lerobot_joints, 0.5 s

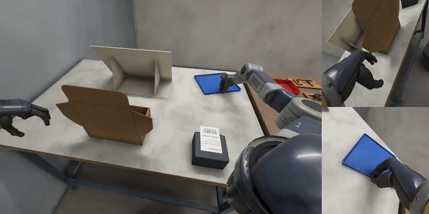R joints 70 80 -89 38 93 -45 -15, 544 -666 798, 3 -1 -100, 93 -37 3, 0, tips 15 41 124, 24 52 126, 5 54 125, -10 43 56, -22 42 51. L joints 44 80 -61 64 99 -90 -54, 567 234 934, 0 0 -100, -30 95 0, 61, tips 15 -9 124, 24 -84 125, 6 -84 125, -10 -40 66, -21 -39 59. Torso joints 469. Base. Head -26 45. Camera 107 -37 1332, 63 -31 -71, -44 -90 0
{"right_j1.pos": 70.4, "right_j2.pos": 80.1, "right_j3.pos": -88.8, "right_j4.pos": 38.1, "right_j5.pos": 92.6, "right_j6.pos": -44.9, "right_j7.pos": -14.6, "right_grip.pos": 0, "right_thumb_x.pos": 14.6, "right_thumb_y.pos": 40.7, "right_thumb_z.pos": 124.3, "right_index_x.pos": 23.6, "right_index_y.pos": 52.4, "right_index_z.pos": 125.6, "right_middle_x.pos": 5.3, "right_middle_y.pos": 54.3, "right_middle_z.pos": 124.8, "right_ring_x.pos": -10.3, "right_ring_y.pos": 43.0, "right_ring_z.pos": 55.6, "right_little_x.pos": -21.9, "right_little_y.pos": 41.6, "right_little_z.pos": 51.0, "left_j1.pos": 44.4, "left_j2.pos": 80.4, "left_j3.pos": -61.3, "left_j4.pos": 63.8, "left_j5.pos": 99.0, "left_j6.pos": -89.7, "left_j7.pos": -54.0, "left_grip.pos": 63, "left_thumb_x.pos": 15.5, "left_thumb_y.pos": -8.7, "left_thumb_z.pos": 123.8, "left_index_x.pos": 23.6, "left_index_y.pos": -84.4, "left_index_z.pos": 125.4, "left_middle_x.pos": 6.1, "left_middle_y.pos": -84.5, "left_middle_z.pos": 124.8, "left_ring_x.pos": -9.8, "left_ring_y.pos": -40.2, "left_ring_z.pos": 65.9, "left_little_x.pos": -21.1, "left_little_y.pos": -38.6, "left_little_z.pos": 59.4, "t1.pos": 468.7, "forward.pos": 0.0, "left.pos": 0.0, "turn_left.pos": 0.0, "pan.pos": -25.9, "tilt.pos": 45.0}

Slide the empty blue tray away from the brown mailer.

{"right_j1.pos": 66.7, "right_j2.pos": 80.1, "right_j3.pos": -86.9, "right_j4.pos": 31.4, "right_j5.pos": 93.9, "right_j6.pos": -45.6, "right_j7.pos": -18.8, "right_grip.pos": 0, "right_thumb_x.pos": 15.6, "right_thumb_y.pos": 45.7, "right_thumb_z.pos": 122.3, "right_index_x.pos": 22.6, "right_index_y.pos": 49.4, "right_index_z.pos": 124.6, "right_middle_x.pos": 5.3, "right_middle_y.pos": 52.3, "right_middle_z.pos": 123.8, "right_ring_x.pos": -10.2, "right_ring_y.pos": 42.6, "right_ring_z.pos": 55.7, "right_little_x.pos": -21.5, "right_little_y.pos": 41.6, "right_little_z.pos": 50.9, "left_j1.pos": 44.3, "left_j2.pos": 80.4, "left_j3.pos": -61.3, "left_j4.pos": 63.8, "left_j5.pos": 99.0, "left_j6.pos": -89.7, "left_j7.pos": -54.0, "left_grip.pos": 63, "left_thumb_x.pos": 15.6, "left_thumb_y.pos": -8.8, "left_thumb_z.pos": 123.8, "left_index_x.pos": 23.8, "left_index_y.pos": -84.6, "left_index_z.pos": 124.8, "left_middle_x.pos": 6.0, "left_middle_y.pos": -84.7, "left_middle_z.pos": 124.8, "left_ring_x.pos": -9.8, "left_ring_y.pos": -40.2, "left_ring_z.pos": 66.0, "left_little_x.pos": -21.1, "left_little_y.pos": -38.8, "left_little_z.pos": 58.7, "t1.pos": 468.7, "forward.pos": 0.1, "left.pos": -0.1, "turn_left.pos": 0.0, "pan.pos": -25.9, "tilt.pos": 45.0}
